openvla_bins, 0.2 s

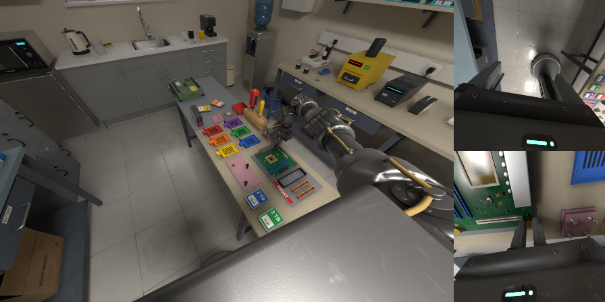R 304 -44 907, 0 64 77, -58 -63 53, 14. L -549 52 304, 0 64 77, 92 -30 25, 110. Base. Camera 704, 0 -64 -77

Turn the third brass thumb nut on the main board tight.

128 128 128 128 117 115 21 128 128 128 128 128 128 255 128 128 128
